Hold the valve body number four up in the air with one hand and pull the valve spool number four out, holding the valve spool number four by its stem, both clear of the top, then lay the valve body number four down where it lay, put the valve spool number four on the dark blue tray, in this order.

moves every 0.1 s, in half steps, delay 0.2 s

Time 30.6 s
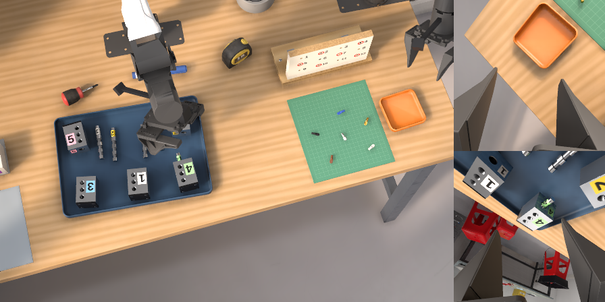C571 R452891391514590459548530582075 L599893433496588453434533567075

hold
R502500499500502500500 L492496498499502498500
R503500498501506497500 L481490495496506497500
R504502495504516495500 L460476486493514495500
R509504491507524492500 L437464478486522492500
R511504487508532489500 L415456470483528489500
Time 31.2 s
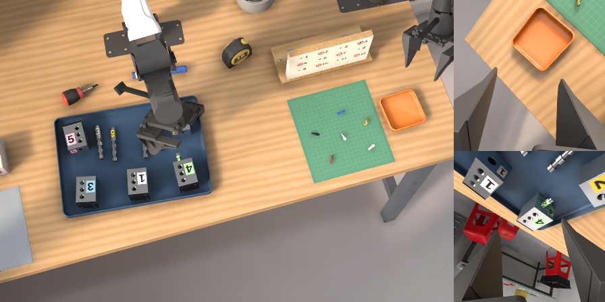C571 R452892391514590459551529581075 L597892433496587451436535569075

R514504488508536489500 L406452467480530488460
R513504486509538488500 L401456466479532487460
R513506486509538488491 L396464466479534487470
R517506486509538488500 L396476466479534487500
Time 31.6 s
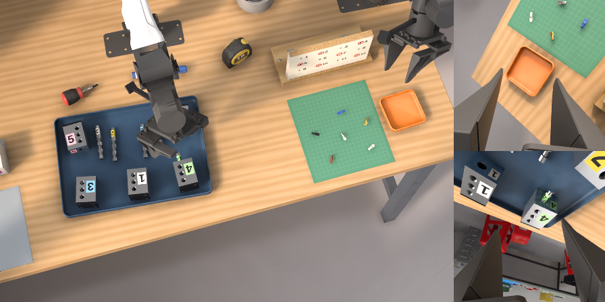C571 R454892389512591461569521569075 L580885427491582444454546575051

R518508488509538488500 L399484467479532487500
R516510484509540488500 L409492468480528488500
R518512483509538488500 L425500473485524490500
R523516480510532490500 L446502482490518494500
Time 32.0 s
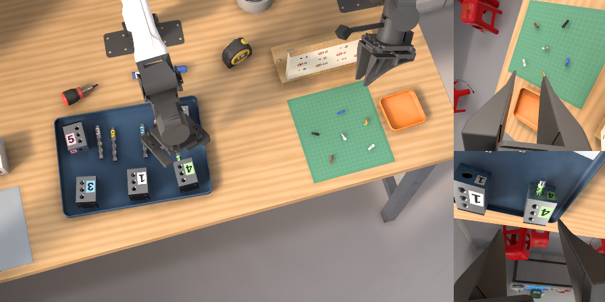C571 R458894386510592463586510550066 L560881421484575436476560576032

R520518478509528491500 L464504488494512497500
R518518479506522494500 L479500491
R516516484503514496500 L491500496498502497500
R514510488501508497500
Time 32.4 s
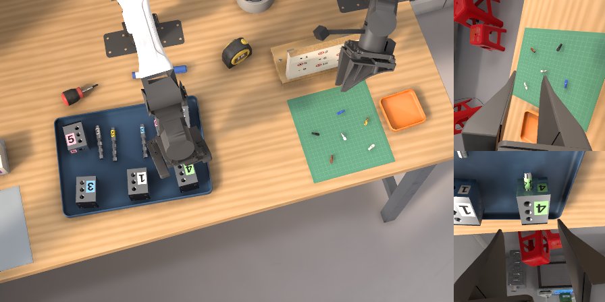C571 R462897383509594467595502531066 L550881418478571433487566574032

L499500498
R504502495
hold
hold
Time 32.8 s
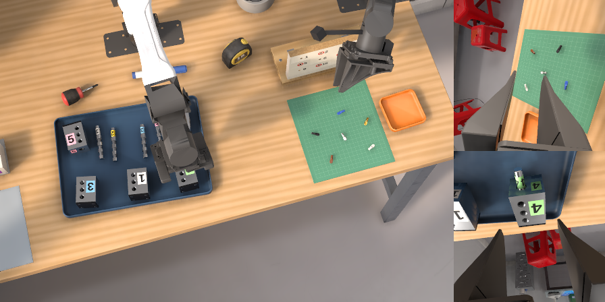C571 R463898381509594467596500526066 L549881418479571433488566574032

R503510496500502500500 L494496497497502499500
R503524494502506499500 L485494494496506497500
R507544492503508498500 L471486489493514495500
R507562492504508500500 L453478485486522492500
R505566493504508500500 L436474483481528490500
R502558495 L424476483480532488500
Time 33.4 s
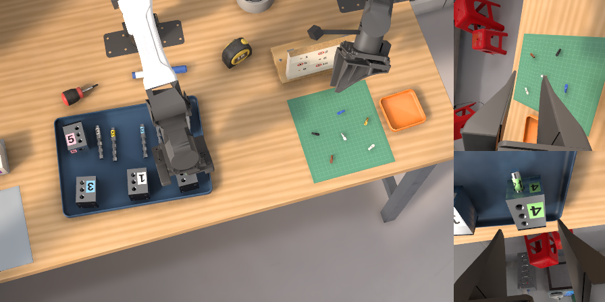C571 R464902380509594468597499523066 L547880417477570433492568573032

R504542495 L421482482479534487500
R500530496500500500460 L422486479479534487500
R498520497500500500460 L419492478477534488500
R501512502500500500460 L419496478478532489500
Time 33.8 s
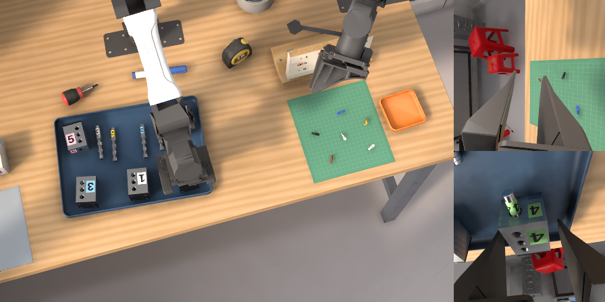C571 R465912379508595469598498520066 L533876415467564430512576564032

R501508502500500500460 L421504482480532488500
R498508501502502499490 L423508481480534488500
R498508501502502499490 L431512483483530489500
R501508502502500499490 L442512486483526491500
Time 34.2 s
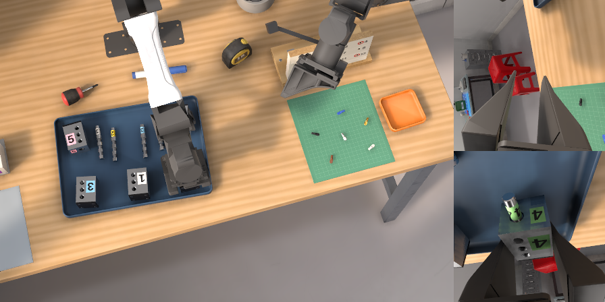C571 R465914378508594468598499520045 L518876411456557431531582548032

L454508491487520493500
L468504492492514498500
L481500495495508498500
hold
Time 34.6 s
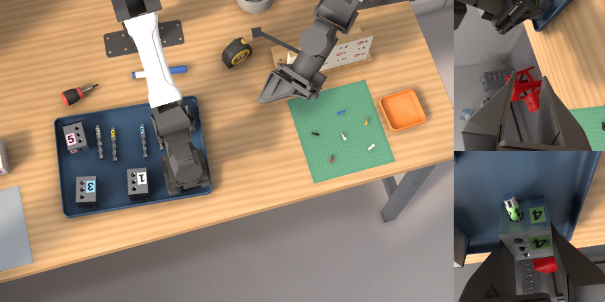C571 R464914378508595468598498520045 L507879409448554434544583534032

hold
L495496498
hold
R502498499500500500500
R503484494497500499500
R503458489495502496500 L492496498
R507426484494504494500 L486496496497504499500
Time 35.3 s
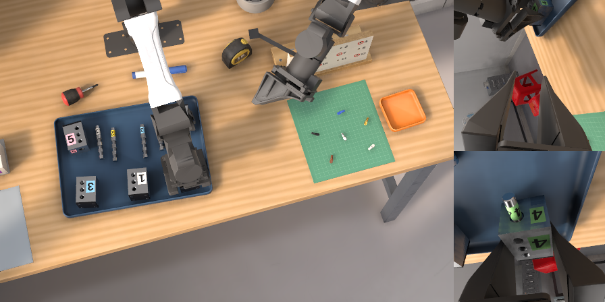C571 R465913378508594468598499520045 L505879408447553434545584531032

R516404484492508486500 L479496496497506499500
R523396487495514475500 L471498493496506497500
R529408495499518469500 L458500491494508497500
R531424499502520467500 L446500489493512495500
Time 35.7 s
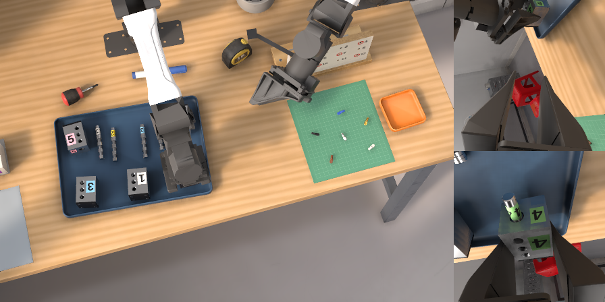C571 R465907379509595472598496517045 L503878408446553435546584529032

R533436502505520468500 L440498487493514495500
R531440503507520467500 L439496486493514495500
R532438500504520466500 L447498486493512495500
R532438500504520466500 L452500488493510495500
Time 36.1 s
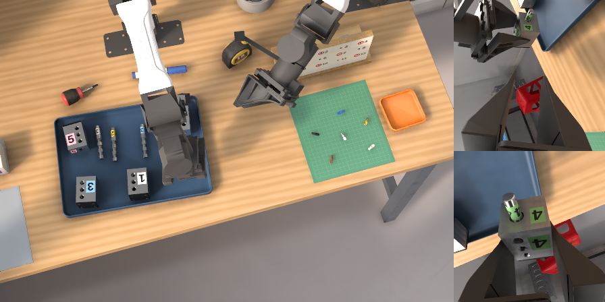C571 R470896381523594476597477504045 L494878406442552437550584523032

R530440501501518470500 L461502492495508496500
R528444501501514472500 L467504493497508495500
R522452499498510476500 L476504495
R517460497497508481500 L485502494498504497500
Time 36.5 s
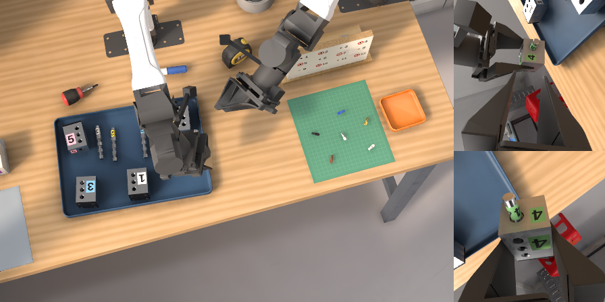C571 R474890383536591481591461488045 L484877404439550438553583515032

R514466497 L492502498
hold
hold
L497504499
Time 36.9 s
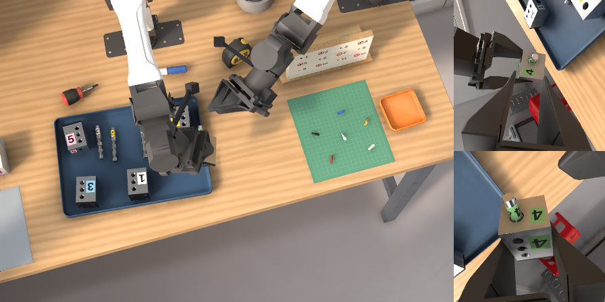C571 R476887384542589481588455482045 L481877403438550440555583512032

R510470494 L493510495499502498500
L489518488498504497500
R510470494492500490500 L482526476497506495500
L473528472496508493500
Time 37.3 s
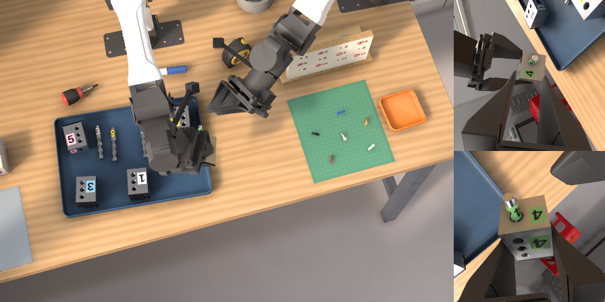C571 R476887384542589481587455482045 L481878402438550439555582512032

L473528472495508496500
L477524476
L480520481
L483516482
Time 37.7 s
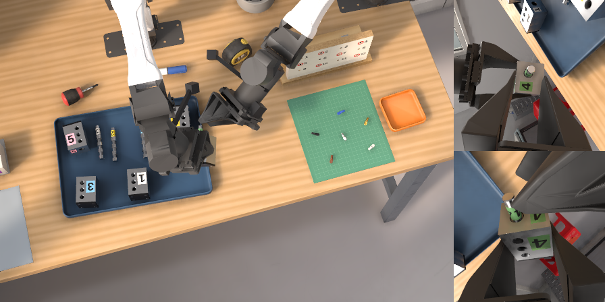C571 R476887384542589481587455482045 L476883397437551441559581508032

L490512485
L491508489497502499468
hold
L497500495498500501500
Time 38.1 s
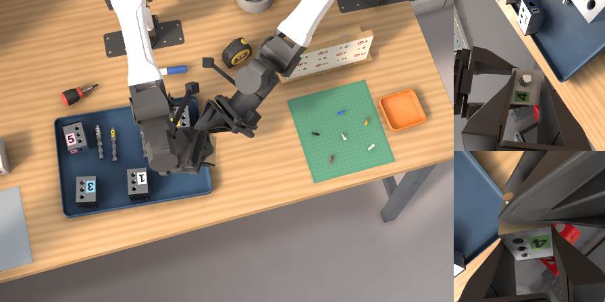C571 R476887384542589481587455482045 L473886395437551441559580508032

hold
hold
hold
hold
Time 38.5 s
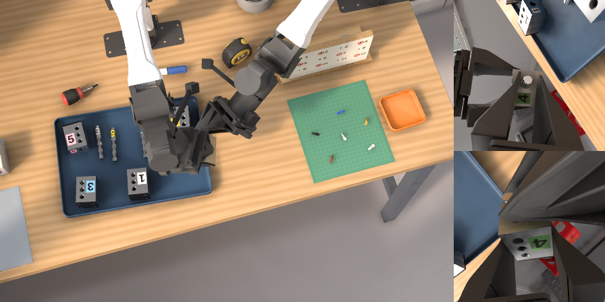C571 R476887384542589481587455482045 L473886394437550441558581506011

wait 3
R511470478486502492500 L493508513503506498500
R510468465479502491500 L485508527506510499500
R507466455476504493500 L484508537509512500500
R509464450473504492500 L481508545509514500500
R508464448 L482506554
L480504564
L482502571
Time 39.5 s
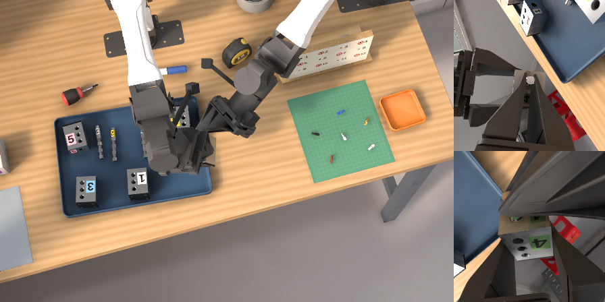C571 R476887384541589480587455481045 L472885395436550442558581506009

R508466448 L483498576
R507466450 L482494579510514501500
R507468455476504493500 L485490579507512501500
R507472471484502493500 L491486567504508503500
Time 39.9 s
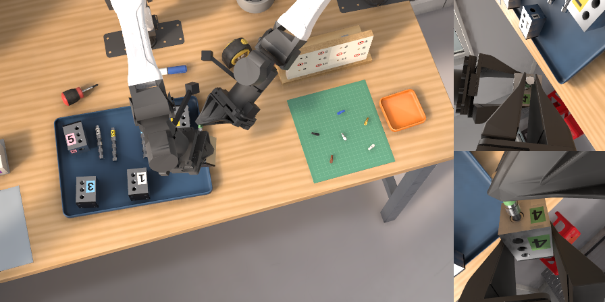C571 R476887383542589479587455482045 L472884401436550442559581506010

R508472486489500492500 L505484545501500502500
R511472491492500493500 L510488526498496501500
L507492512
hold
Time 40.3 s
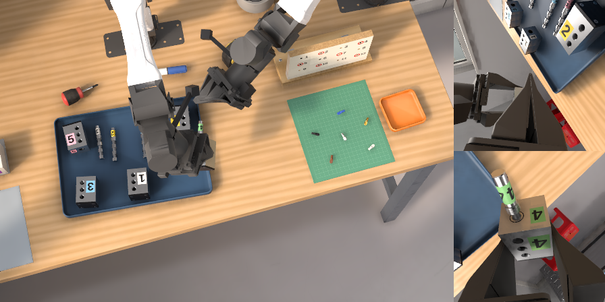C571 R476887382541588477587455483045 L471882412434551444558581505000

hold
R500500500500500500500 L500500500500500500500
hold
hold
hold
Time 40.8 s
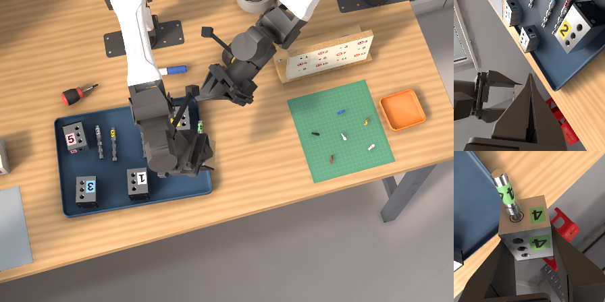C571 R475888382540589478588456482045 L472883412435551444559581505000

hold
L507500487498498501532
L515500473
L525500459497498504500
L533502448
